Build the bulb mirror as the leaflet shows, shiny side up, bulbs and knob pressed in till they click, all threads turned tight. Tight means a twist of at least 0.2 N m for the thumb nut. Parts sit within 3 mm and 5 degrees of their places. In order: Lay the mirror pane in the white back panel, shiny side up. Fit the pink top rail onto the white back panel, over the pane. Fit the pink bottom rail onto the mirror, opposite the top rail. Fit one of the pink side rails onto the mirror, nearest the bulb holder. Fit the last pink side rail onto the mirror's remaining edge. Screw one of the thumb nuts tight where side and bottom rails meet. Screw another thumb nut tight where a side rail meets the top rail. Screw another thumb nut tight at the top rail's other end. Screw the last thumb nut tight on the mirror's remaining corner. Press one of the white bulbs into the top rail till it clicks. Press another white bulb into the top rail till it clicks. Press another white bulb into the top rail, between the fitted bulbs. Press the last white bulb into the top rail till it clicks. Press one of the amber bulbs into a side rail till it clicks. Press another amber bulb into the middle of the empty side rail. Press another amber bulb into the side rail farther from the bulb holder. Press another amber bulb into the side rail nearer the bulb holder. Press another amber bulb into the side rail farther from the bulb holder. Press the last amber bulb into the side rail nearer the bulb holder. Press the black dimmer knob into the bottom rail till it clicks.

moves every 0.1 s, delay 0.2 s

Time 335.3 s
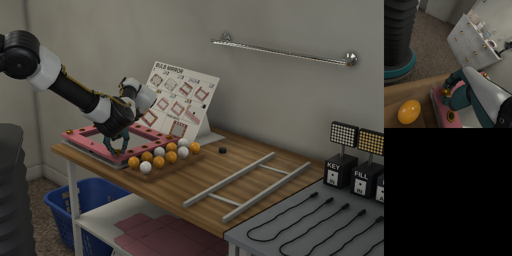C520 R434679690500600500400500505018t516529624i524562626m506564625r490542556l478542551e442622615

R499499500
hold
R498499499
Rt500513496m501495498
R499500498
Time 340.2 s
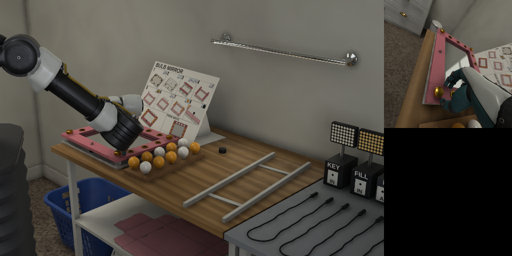C520 R436680695500600500463500593033t515522624i523569625m506571625r490540566l479539559e450624594

R484498478t506508500
R498499467t504507500
R510499476t501502500
R517499496t499500500
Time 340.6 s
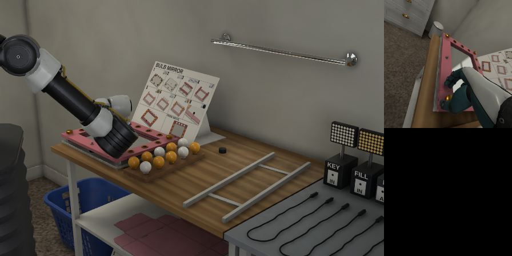C520 R428680688501600500463500593034t515522624i524571625m506571625r490540566l479539559e452623586

R521499509t499499500
R525499511t499499500
R527500508m497490498
R524500507m498489498
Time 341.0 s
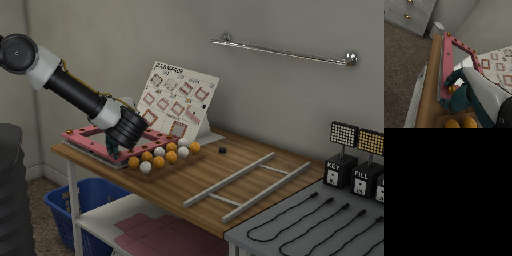C520 R433679686500600500462500593038t515523624i524571625m508580627r490540566l479539559e457619586

R507499517i498490499
R486498526i499490499m501500500
R473497518i500497500
R473498502i500501500
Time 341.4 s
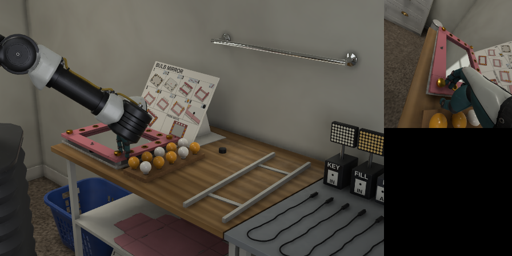C520 R441680691500600500463500593033t515522624i524573625m505569625r490540566l479539559e457617590

R475499492m500502500
R476498490t505504500
R484497478t506508499
R498498467
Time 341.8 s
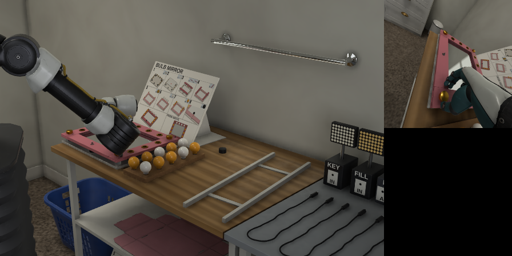C520 R431680693500600500463501593040t512516625i523571625m506571625r490540566l479539559e448627591

R510500476t500501500
R517499496
R521499509
R525499511m498495499
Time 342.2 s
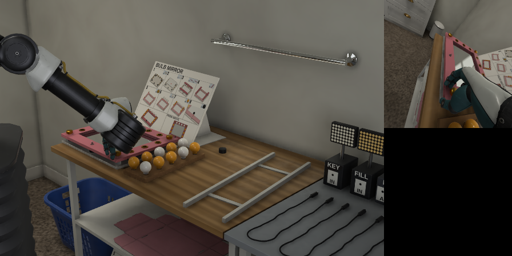C520 R430680684500600500463500593033t516523624i523571625m506572625r490540566l479539559e455621584

R527500508m498490498
R524500507m499489498
R507499517i498491499
R486498526i499490499m500500501
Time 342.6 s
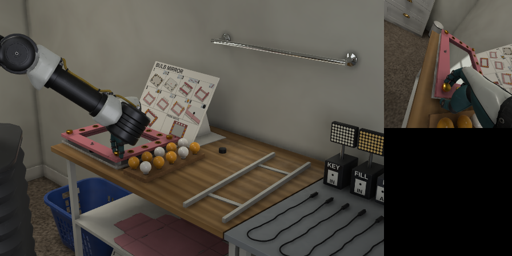C520 R437680688500600500462500593039t515522624i525579626m506574625r490540566l479539559e458617588

R474497518i500497500m500502501
R473498502i500500501
R475499492i500502500
R475498490t505504500m500501500
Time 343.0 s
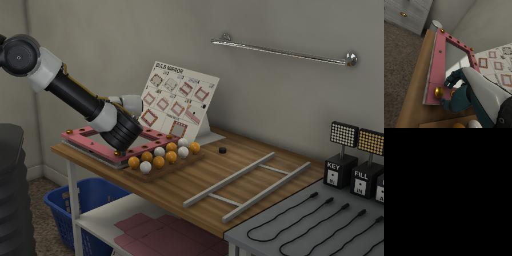C520 R436680695500600500463500593033t514522624i523569625m506570625r490540566l479539559e450625594

R485497478t506508500
R498499467t503507499
R510500476t501501500
R517499496t499499500
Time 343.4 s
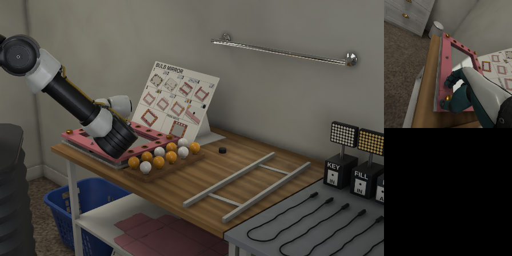C520 R428680690500600500463500593035t515521625i524571625m506571625r490540566l479539559e449627589

R521499509
R526499512
R527500509m498490498
R525499506i499496500m499489497
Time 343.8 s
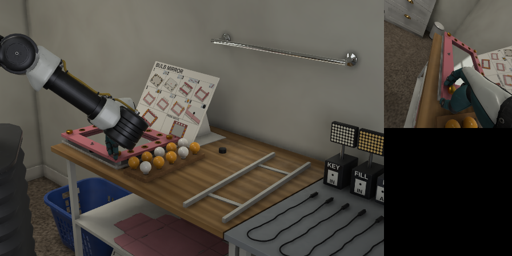C520 R432680686500600500462500593038t515523624i524571625m508580627r490540566l479539559e456619586

R512498509i498491500m500496499
R497498513i499490499m500501500
R491498511i500497500
Ri500500499
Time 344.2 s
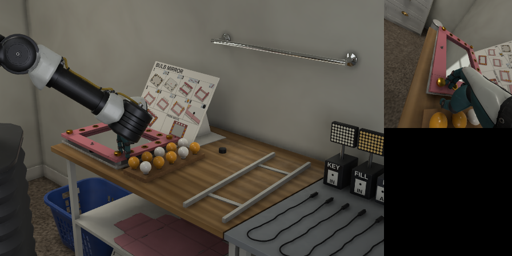C520 R442680690500600500463500593034t515522624i524573626m506569624r490540566l479539559e458616589

Ri500502500
R499499500
hold
R496498504
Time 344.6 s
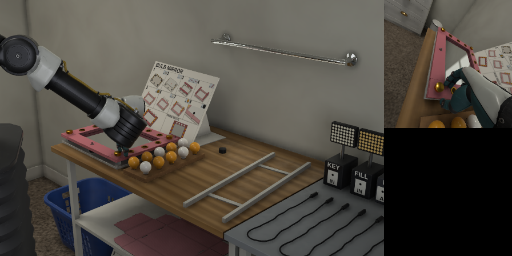C520 R440680693500600500463500593034t515522624i524570625m506571625r490540566l479539559e454620592

R491498511
R484499511
R480499501
R478498492
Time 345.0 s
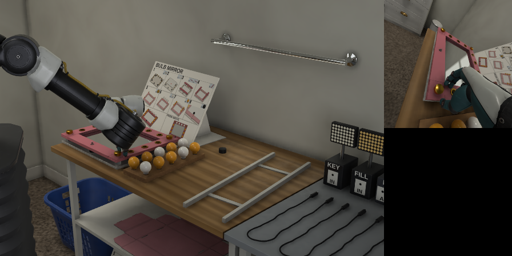C520 R438680695500600500463500593034t515522624i524571625m506571625r490540566l479539559e452623593

R474498490t505502500
R478498484t508506500
R490497471t508509499
R505499470t502504499
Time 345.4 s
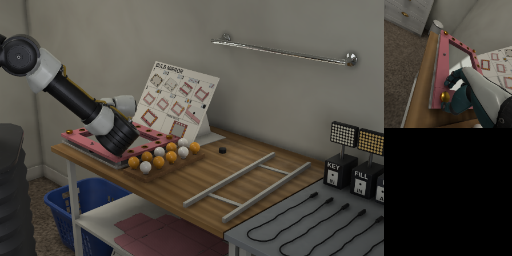C520 R431680693500600500463501593041t510515625i524571625m506571625r490540566l479539559e448627592

R514499486t499500500
R519499503
R523499510
R526499510m498492498
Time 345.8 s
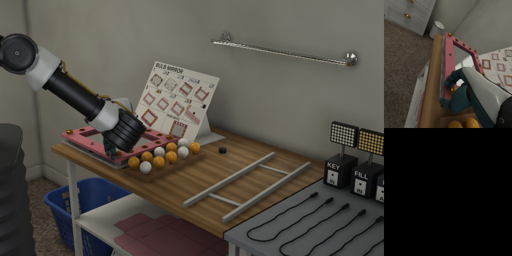C520 R431680685500600500462500593036t516523624i524571625m508576626r490540566l479539559e456619585

R526499507m498488498
R517499512i498493499m499491498
R496498523i498489499m500498500
R478498523m500502500
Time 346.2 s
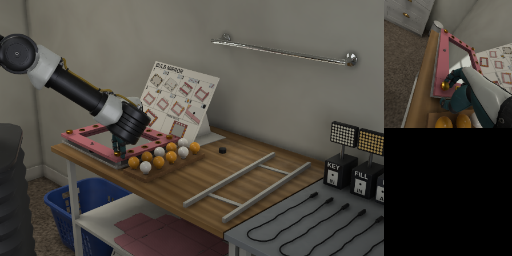C520 R440680689500600500462500593037t515522624i525579626m506570625r490540566l479539559e458617589

R472497509i500499500
R475498496i500501500
R475498492
R479498485t506506499i500501500
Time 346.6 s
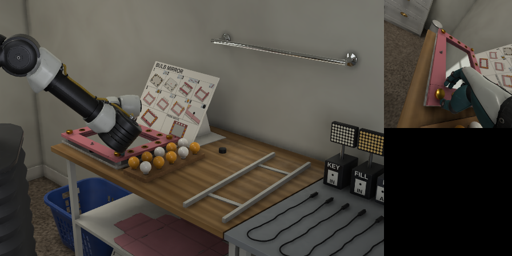C520 R434680695501600499463501593037t511518624i523570625m506571625r490540566l479539559e449626593

R490498471t505509499
R505499469t502504499
R514499486t500500501
R519499504
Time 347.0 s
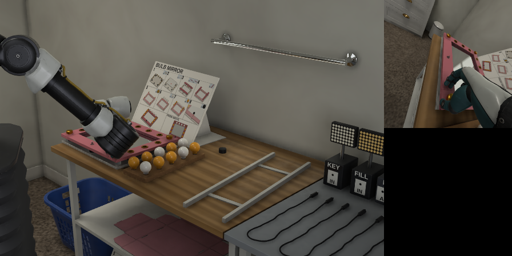C520 R428680686501600500463500593033t516523624i523571625m506571625r490540566l479539559e454622585

R523499511
R527500510t499500500m498492499
R527500507m498488498
R517499511m499491498
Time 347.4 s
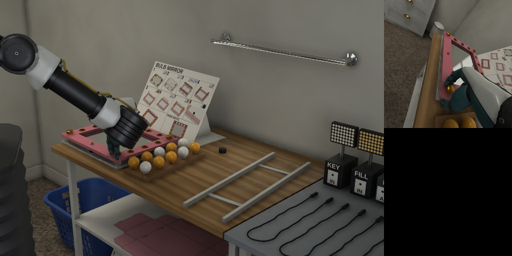C520 R434680687500600500462500593039t516522625i524572625m508580627r490540566l479539559e457618587

R496498523i498489499m500498500
R478498524m500502501
R473498509i500499500m501503501
R475498495i501502500
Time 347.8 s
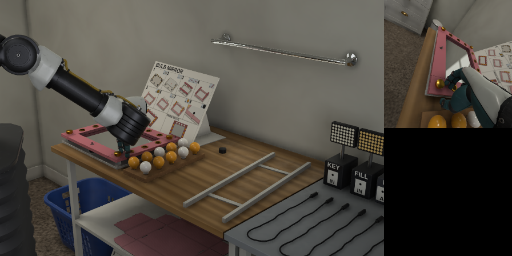C520 R439680694500600500463500593032t515523625i523570625m506569625r490540566l479539559e451624594

R474498491
R479498485t507505500
R490498471t507509499
R505499469t503504499
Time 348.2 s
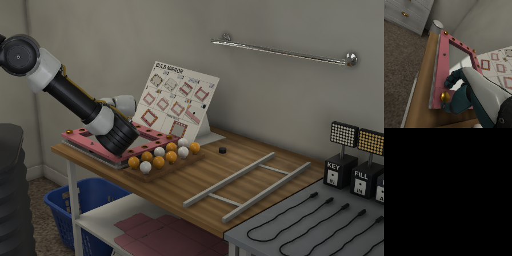C520 R429680693500600500463500593039t513517625i524571625m507571626r490540566l479539559e448628591

R514499486t500501500
R519499504t499499500
R523499511
R526499510t499499500m497492498
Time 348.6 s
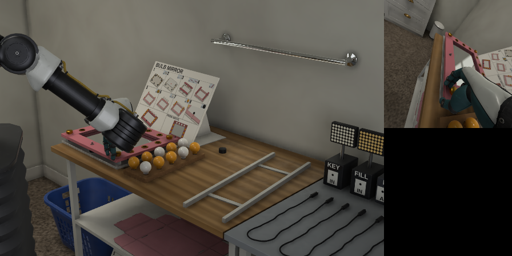C520 R430680684500600500463500593034t517524624i524572625m508574626r490540566l479539559e456620585

R526499507m497488497
R517499511i497493499m498490497
R497498523i497488499m500498499
R478498523m501502500
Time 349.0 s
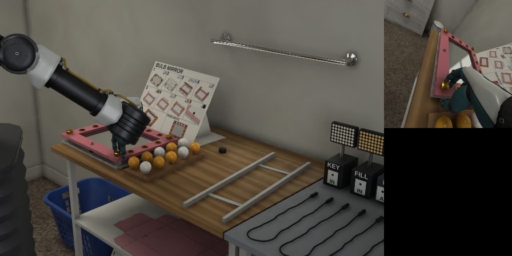C520 R440680689500600500462500593037t515522624i525579626m506570625r490540566l479539559e458617589

R472497510i500499500m501503501
R475498496i501502500
R474498492
R479498485t507506500
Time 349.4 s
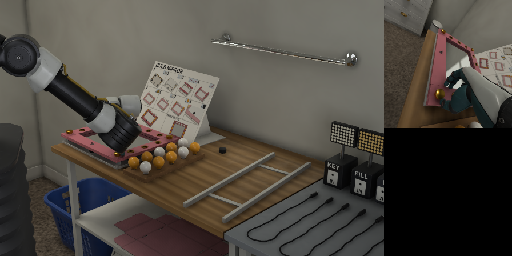C520 R434680695501600500463501593036t510519624i523570625m506571625r490540566l479539559e449626593

R490498470t506509499
R505500469t502504500
R514499486t500501500
R519499504t499499500
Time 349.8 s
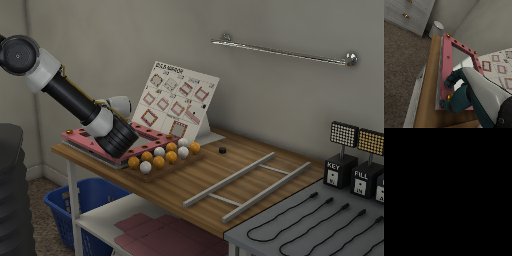C520 R428680688501600500463500593034t516522624i524571625m506571625r490540566l479539559e450625587

R523499511t499499500
R527500510
R527500507m497488497
R520500507i498493500m499491498
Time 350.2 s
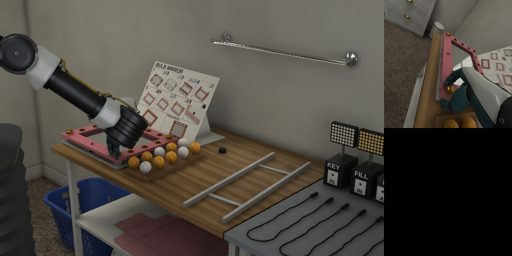C520 R434680687500600500462500593039t516523624i524572625m508581627r490540566l479539559e457618587

R505499511i497489499m500498499
R487498510i498492499m501502501
R475497502i500499500
R476498496i501502500m500502501
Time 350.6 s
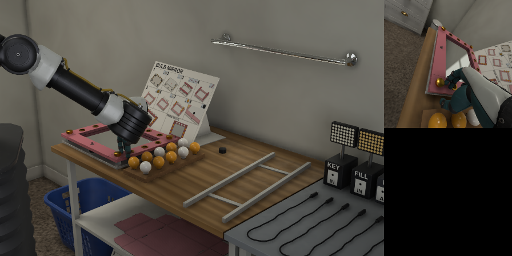C520 R441680691500600500463500593033t515522624i523570625m506569624r490540566l479539559e455620591

R487499495
hold
hold
hold
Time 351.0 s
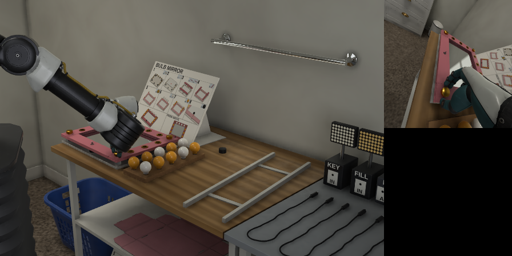C520 R434680690500600500463500593034t515522624i524571625m506571625r490540566l479539559e453623589

hold
hold
R498499501
R498499501
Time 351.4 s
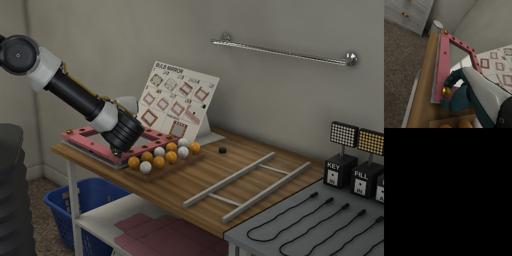C520 R434680690500600500463500593034t515522624i524572625m506571625r490540566l479539559e453623589

hold
hold
R499499500t500505500i500496500m500495500
R498499500
Rm500495500
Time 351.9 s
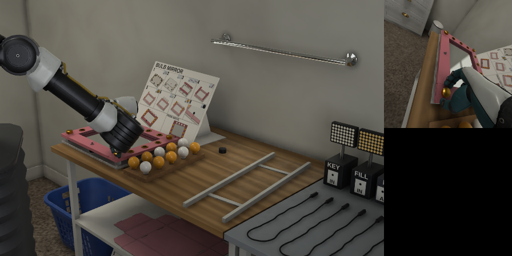C520 R434680691500600500463500593033t515523624i524571625m506571625r490540566l479539559e452623590

Rt500504500i500496500m500495500
Rt500504500i500496500m500495500
Rt500499500i500496500m500494500
Ri500496500m500500499
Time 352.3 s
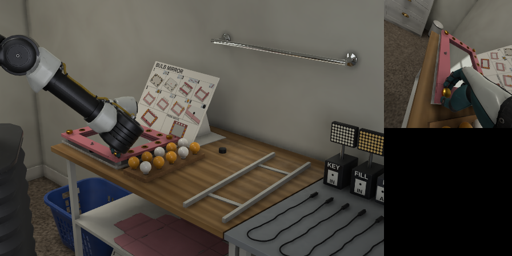C520 R433680691500600500463500593024t515527624i524566625m506565626r490540566l479539559e452623590

R499499500500501500500i500496500
R499499500500503500500i500496500
R499498500500507500500i500496500
R499498500500515500500t500506499i499498499m500497499
R499499499500520499500t501514497i498495498m500494498r500500497l500500498
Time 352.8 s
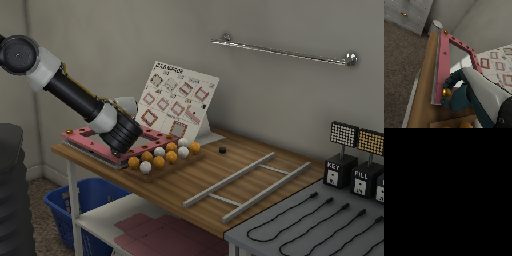C520 R433681691500600500464500593023t515526624i524562625m506565625r490540566l479539559e452624590

R500499499500516499500t501515497i498495498m500493498l501500497
Rt502516496i499493498m500492498r500500497
Rt502517495i499491497m499490497r500500497l501501497
Rt502520493i498489496m499489495r500500497
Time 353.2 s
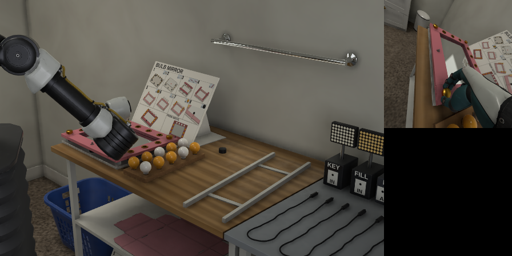C520 R433681691500600500485500599020t515528624i524561625m506565625r490540564l479539558e448628587

Rt503523492i497488496m499488495r500500497l500500498
Rt503525490i497487495m500487494r500500497l500500498
Rt502526490m500486494l500500498
Ri498486495r500501497l500501498
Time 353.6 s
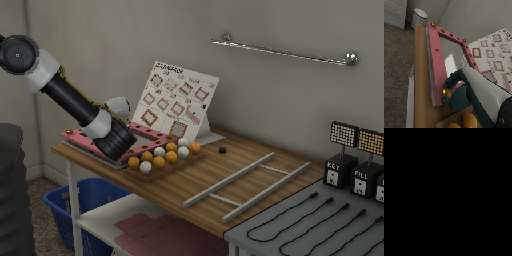C520 R433681691500600500487500599018t516529624i524561625m506564625r490540560l479540555e447628587

Rm499486494l500501498
R499497500500509500500
R499498500500526500500
R499498500501530500500i497488495r499501499l500501499
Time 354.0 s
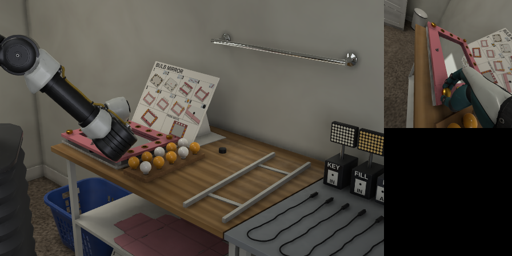C520 R433681691500600500487500599017t516530624i524560625m507564625r491541557l479541552e447628587

R499497500501519500500t501519494i498491497m499489496
Rt501517494i498492497m499490496
Rt502521493i498491496m499488495r500502499
Rt503524491i498489496m500487494
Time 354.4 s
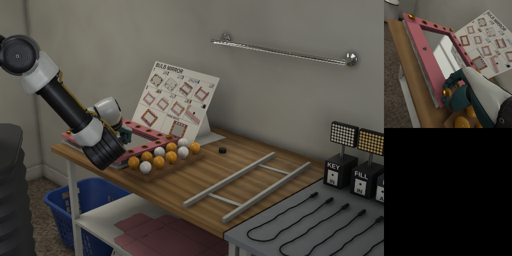C520 R433681691500600500518500598018t515529624i524560625m506564625r490541556l478542551e440635587

Rt503527490i497488495m500486493
hold
hold
R500497500500521499500t503526490
R500497500500543499500
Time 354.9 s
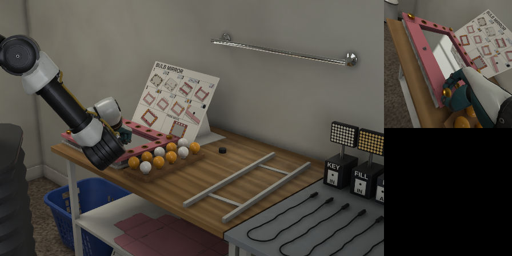C520 R433681691500600500518500598018t515529624i523560625m507564624r490543556l478542551e439635587

R500497500500556500500
R500497499500553500500t502519494i499491497m499489496
R500497499500535499500t503520493m499488495
R500497498t506523492i498490496m499485494
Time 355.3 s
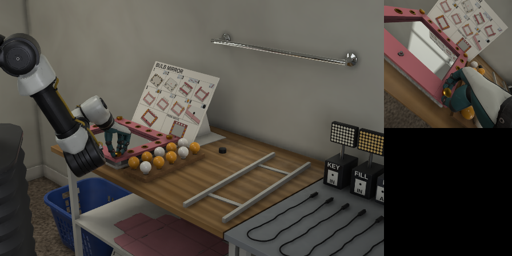C520 R433681691499600500568500573018t513530624i523560625m507565624r490543556l478542551e425642591

R500497498500503499500t508526491i497489496m499483493
hold
Rt509526491
R500497498
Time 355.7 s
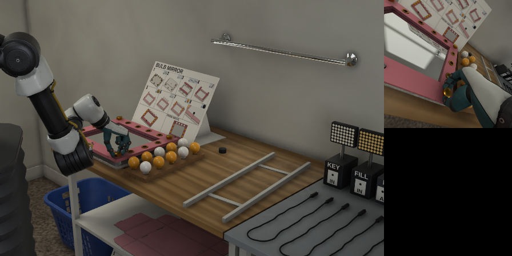C520 R433681692500600500582500557017t511530623i524559625m507565625r490543556l478542551e416645597

hold
hold
R501497498500522500500
R501497498500543500500
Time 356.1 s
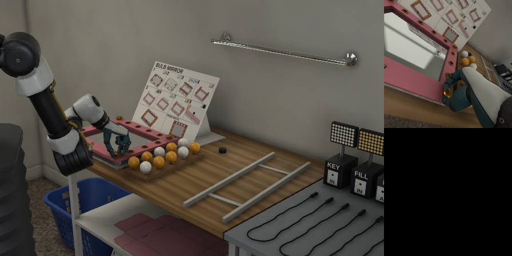C520 R433681691500600500582500557017t512530624i524560625m507565625r490543556l478542551e416645597

R500497499500555500500
R500497497499554499500m498482492
R499497494499536499500t501523491i498489496m498478490
R498497492499515500500t495516493m498482494
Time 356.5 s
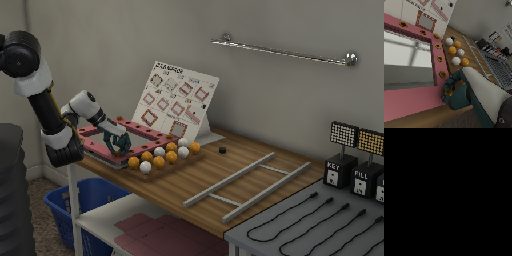C520 R433681693500600501600500505008t522538622i523555624m508566625r490543556l478542551e407643608

hold
Rt494514493i498489496m497484493
Rt494515493m498484493
R495501495498500501500i497488496m499484493
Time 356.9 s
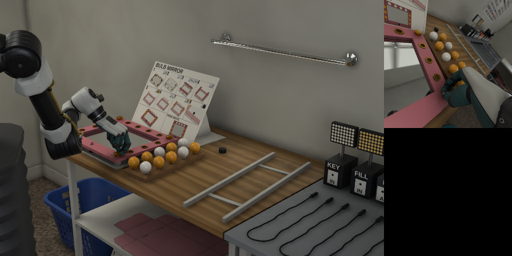C520 R435680692501600502598499482000t525545620i523555624m507562626r490543556l478542551e404641615

Rm500483493
Rt493516493
Ri498487495m499482492
R495502495499499501500t495513495i498490496m498485493r500500501l500500501
